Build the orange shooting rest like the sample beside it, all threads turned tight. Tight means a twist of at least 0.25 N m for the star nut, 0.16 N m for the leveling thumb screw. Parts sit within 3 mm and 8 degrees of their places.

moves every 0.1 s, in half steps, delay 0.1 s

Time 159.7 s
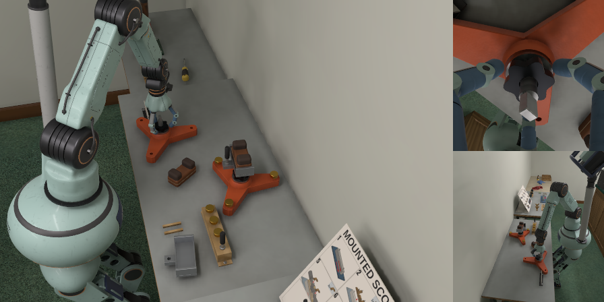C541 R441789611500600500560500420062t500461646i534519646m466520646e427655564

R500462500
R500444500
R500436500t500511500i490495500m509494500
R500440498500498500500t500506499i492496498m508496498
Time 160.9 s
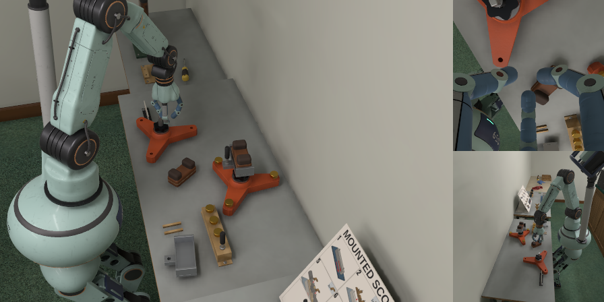C541 R452764587500600501587501450018t500480643i514508642m486508642e422638538

R553506390498446498500
R555508391498446498500
R554512389498446500500i503502501
R554516389496446499500
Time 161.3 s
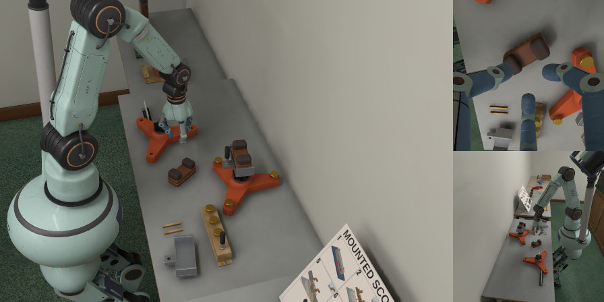C541 R464765563500600501599501488038t500472646i523513646m477513647e423635527

R556520389496446497500
R555522391498446498500
R553526392498448500500
R553532390498446500500
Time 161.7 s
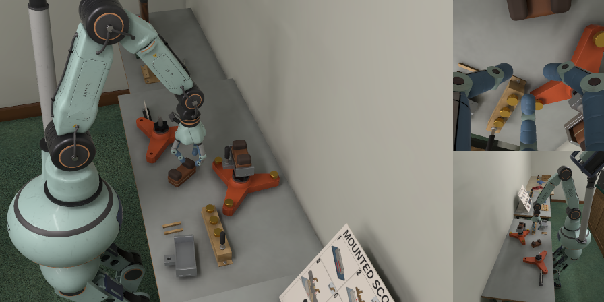C541 R475769540499600501596500527039t500472646i524514647m476513647e428635521

R550536398498448498500
R546538407496454497500
R538538424496464497500
R530540443498474500500
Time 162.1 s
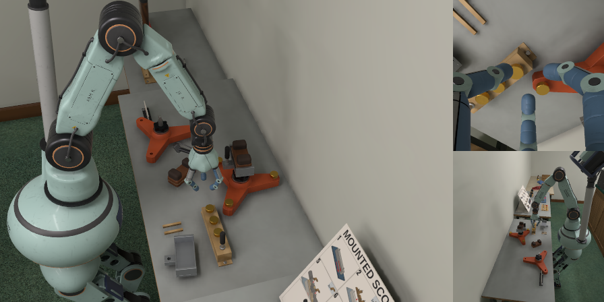C541 R485776519500600501580500559039t500472646i524514647m476514647e438639515

R518538463498484500500
R508534483
R503524495
hold
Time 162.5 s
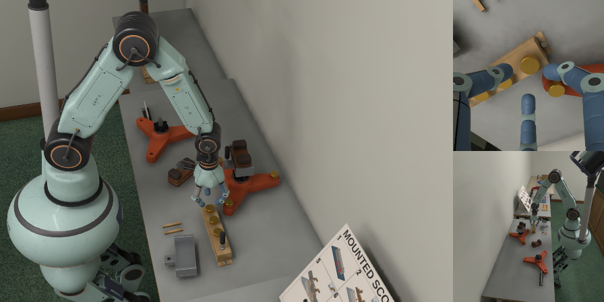C541 R488784512500600500574500567039t500472646i524514647m476514647e447644512

hold
hold
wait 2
R500502502
hold
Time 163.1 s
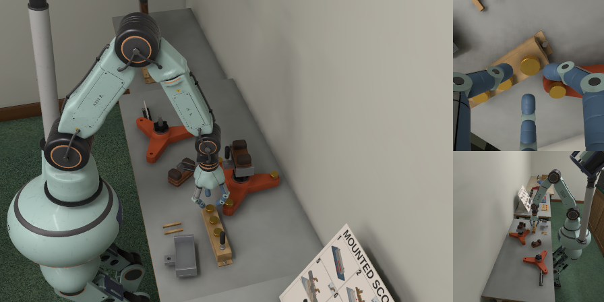C541 R488785512500600500574500567039t500472646i524514647m476514647e448645513

hold
hold
R502512502
R501524504
R502532502
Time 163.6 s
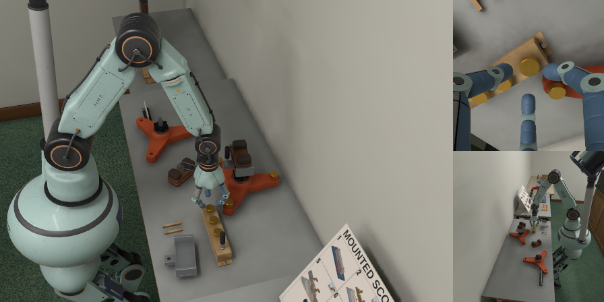C541 R488786513500600500574500567039t500472646i524514647m476514647e449646513

R500534500
R500530500
R498522500
R500512500
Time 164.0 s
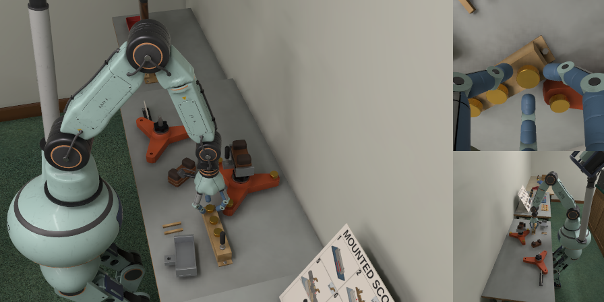C541 R488793513500600500574500567039t500472646i524514647m476514647e454650513

hold
hold
Rt500506500i495497500m505497500
Rt500504500i497498499m503498499
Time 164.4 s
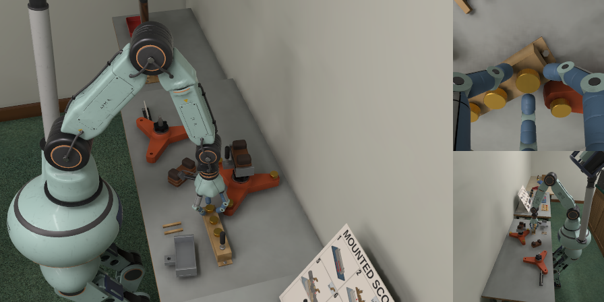C541 R488794513500600500574500567039t500472646i524514647m476513647e455651513

Rt500510497i487492495m513493495
Rt500505500i495497500m504498500
Ri498499501
Rt500503499i495498498m504498498
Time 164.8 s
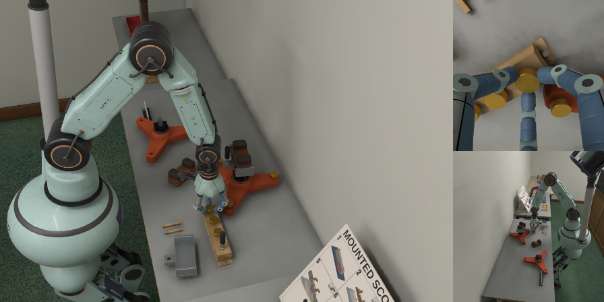C541 R488794513500600500574500567024t500479646i517510646m483510646e455651513

Rt500512494i483490490m517490490
Rt500520488i474485481m526485481
Rt500520489
Rt500520489
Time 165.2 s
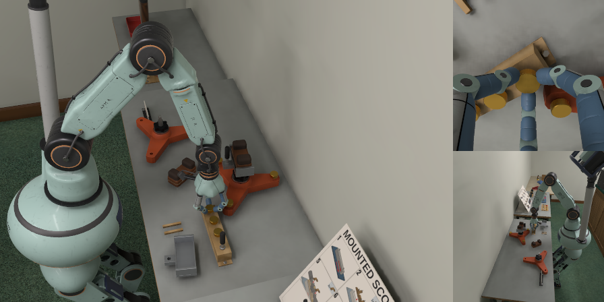C541 R488794513500600500574500567020t500481645i515509645m485509644e455651513

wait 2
R500490500i476485483
R500478500
R500468500
R500460500
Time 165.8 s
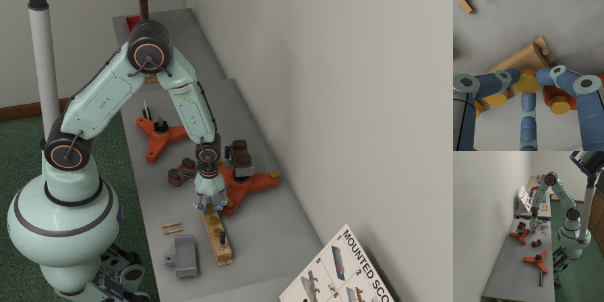C541 R488792513500600500574500567020t500481645i515509645m485509644e454650513

R500456500500498500500
R500452502500494500500
R498444510500484500500
R498438522500470500500
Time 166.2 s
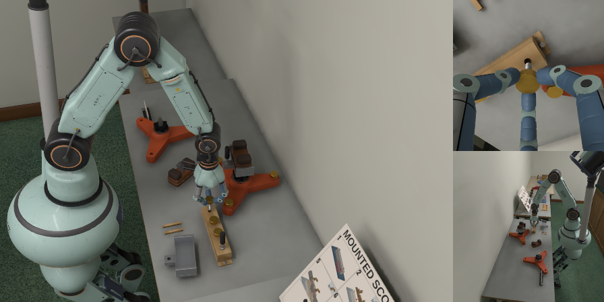C541 R488783513500600500573500568020t500481645i515509645m485509644e446644513

R493432543500450500500
R489432565500432500500
R485438585500418500500
R483446601500410502500
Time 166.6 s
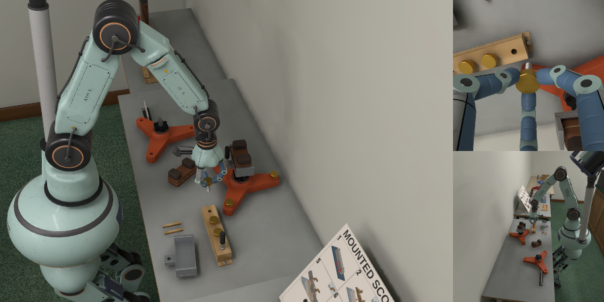C541 R487768522501600500545500589020t500481645i515509645m485509644e434637515

R481456612500406502500
R480466618500406500500
R477476620502408500500
R479482620502408500500
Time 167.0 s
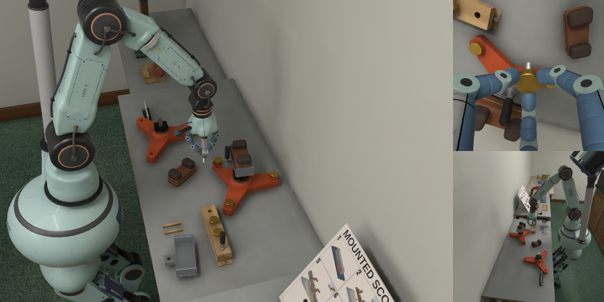C541 R483759545500600499478501597020t500481645i515509645m485509644e427635520

R479492620502406500500
R478498624502404502500
R478506624502404502500
R477512620502406500500
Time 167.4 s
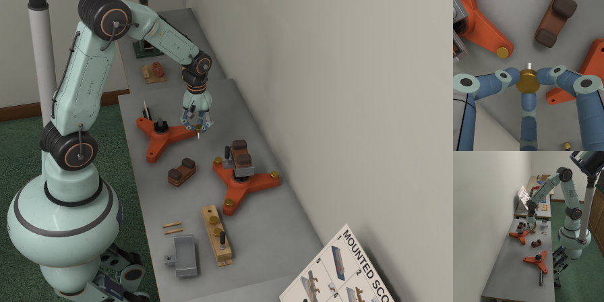C541 R478756571500600499420501560020t500481645i515509645m485509644e428637529

R477520620502406500500
R480528618502408500500
R480542616502406500500
R482552609502408500500
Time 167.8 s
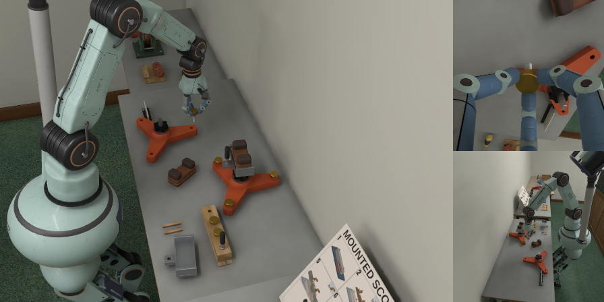C541 R473760596500600499400500494020t500481645i515509645m485509644e432643543

R483562591502418500500
R488568567502430498500
R493568542502448498500m524485484
R497566524502466500500
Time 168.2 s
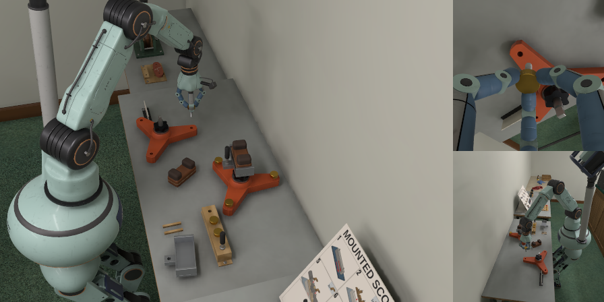C541 R470772616500600499422499437020t500481645i515509645m485509644e435655559

R500552510502484500500
R500536502
R500518500
R500506500500500500500
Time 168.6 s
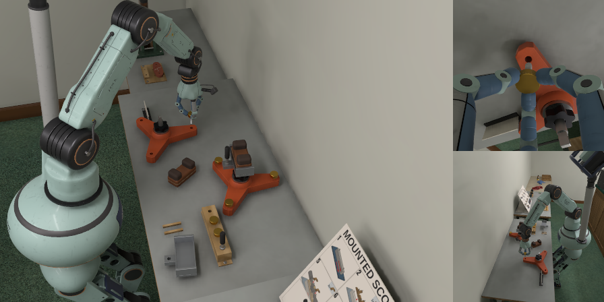C541 R469783619500600500433500425020t500481645i515509645m485509644e438661564

hold
hold
R500502500
R500506500
R502510500
